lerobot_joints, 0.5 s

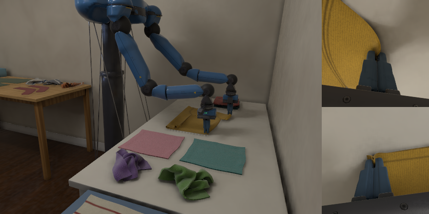R joints -6 21 77 0 -94 -84, 578 -164 821, 7 0 -100, -100 0 -7, 4. L joints -2 40 48 0 -85 -88, 670 193 833, 6 0 -100, 100 -1 6, 5. Torso joints 696. Base. Camera 751 -1348 1287, -34 90 -28, 93 36 2
{"right_j1.pos": -6.2, "right_j2.pos": 21.0, "right_j3.pos": 77.3, "right_j4.pos": -0.4, "right_j5.pos": -94.3, "right_j6.pos": -84.1, "right_grip.pos": 4, "left_j1.pos": -2.3, "left_j2.pos": 39.6, "left_j3.pos": 48.5, "left_j4.pos": -0.2, "left_j5.pos": -84.5, "left_j6.pos": -88.0, "left_grip.pos": 5, "t1.pos": 696.5, "forward.pos": 0.0, "left.pos": 0.0, "turn_left.pos": 0.0}

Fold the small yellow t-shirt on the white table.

{"right_j1.pos": -6.8, "right_j2.pos": 12.7, "right_j3.pos": 90.2, "right_j4.pos": -1.5, "right_j5.pos": -89.3, "right_j6.pos": -83.5, "right_grip.pos": 0, "left_j1.pos": -2.6, "left_j2.pos": 24.6, "left_j3.pos": 81.6, "left_j4.pos": -0.8, "left_j5.pos": -92.9, "left_j6.pos": -88.0, "left_grip.pos": 7, "t1.pos": 696.9, "forward.pos": -0.3, "left.pos": 0.0, "turn_left.pos": 0.0}
